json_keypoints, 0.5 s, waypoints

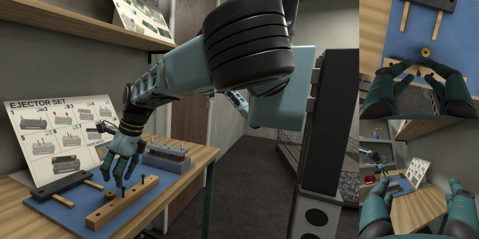R 473 -319 1157, 46 89 -7, 89 -46 2, 112, tips 19 -66 131, 19 66 131, -19 66 131, -19 -66 131. L 383 400 958, 27 6 -96, 23 -97 0, 22, tips 19 19 131, 19 -19 131, -19 -19 131, -19 19 131. Base. Camera 5 774 1226, 46 -87 -20, -88 -47 4
{"right": {"points": [417.8, -425.6, 1165.8, 414.3, -289.1, 1155.7, 531.4, -349.4, 1158.9], "thumb": [18.6, -65.8, 131.2], "index": [18.6, 65.7, 131.2], "middle": [-18.6, 65.7, 131.2], "ring": [-18.6, -65.7, 131.2]}, "left": {"points": [349.9, 392.5, 1072.8, 387.5, 379.5, 957.7, 377.9, 420.0, 957.5], "thumb": [18.6, 18.8, 130.9], "index": [18.6, -19.0, 131.4], "middle": [-18.6, -19.1, 131.3], "ring": [-18.6, 19.2, 131.4]}, "base": [0.0, 0.0, 0.000]}

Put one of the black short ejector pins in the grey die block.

{"right": {"points": [417.8, -425.5, 1165.7, 414.3, -289.1, 1155.7, 531.3, -349.4, 1159.0]}, "left": {"points": [349.7, 392.9, 1062.4, 387.3, 379.8, 947.3, 377.7, 420.3, 947.1], "index": [18.6, -19.1, 131.4], "middle": [-18.6, -19.2, 131.2], "ring": [-18.6, 19.3, 131.3]}, "base": [-0.1, 0.2, 0.000]}
